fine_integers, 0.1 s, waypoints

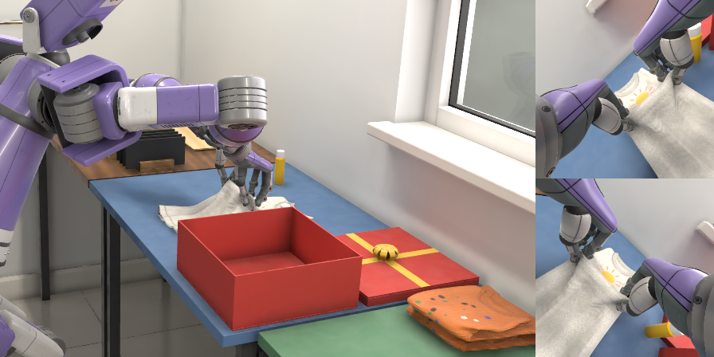R 520 -170 72, 0 0 -100, 100 5 0, 2, tips 14 33 125, 22 49 125, 3 52 126, -12 47 122. L 546 -54 73, 0 0 -100, -89 46 0, 2, tips 15 -35 126, 22 -51 126, 5 -51 126, -13 -48 122. Base. Camera -658 -1645 753, 61 73 -32, 78 -62 6
52042,-16958,7172,-21636,-22775,-19,237,1420,3287,12472,2155,4896,12524,295,5152,12620,-1245,4745,12176,54578,-5401,7324,16376,-26801,60,165,1517,-3469,12551,2161,-5121,12595,450,-5148,12640,-1295,-4781,12230,0,0,0

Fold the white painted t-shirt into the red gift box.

52015,-17010,7361,-21636,-22777,-10,0,2153,8024,9818,1710,2132,10931,538,3551,11665,-1230,4858,12154,54612,-5365,7507,16177,-26887,-49,0,2147,-8391,9625,1775,-2287,11051,515,-3483,11703,-1275,-4742,12192,22,1,2
